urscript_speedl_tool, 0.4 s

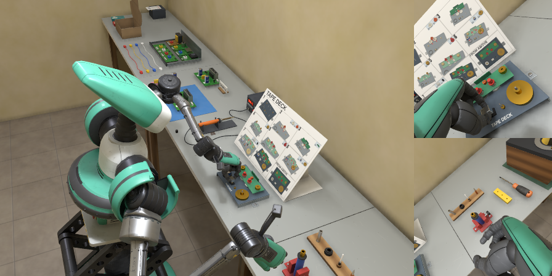R 193 894 702, 0 61 79, 76 52 -40, 13, tips 15 27 124, 15 67 125, 6 43 74, -10 40 66, -22 39 60. L 117 1045 1141, 7 100 4, -91 8 -41, 2, tips 16 -36 124, 16 -59 126, 7 -45 62, -10 -43 56, -22 -42 51. Base. Camera 1096, 1 60 80, 100 -2 0

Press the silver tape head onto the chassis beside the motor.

speedl(in_tool([0.000, 0.000, 0.000, 0.00, 0.00, 0.00]), a=5) # right
rq_move(222) # right
set_thumb([0.000, 0.000, 0.000]) # right
set_index([0.000, 0.000, 0.000]) # right
set_middle([0.000, 0.000, 0.000]) # right
set_ring([0.000, 0.000, 0.000]) # right
set_little([0.000, 0.000, 0.000]) # right
speedl(in_tool([-0.001, 0.002, 0.014, 0.00, 0.00, 0.00]), a=5) # left
rq_move(255) # left
set_thumb([0.000, 0.000, 0.000]) # left
set_index([0.000, 0.000, 0.000]) # left
set_middle([0.000, 0.000, 0.000]) # left
set_ring([0.000, 0.000, 0.000]) # left
set_little([0.000, 0.000, 0.000]) # left
set_base([0.000, 0.000, 0.000])
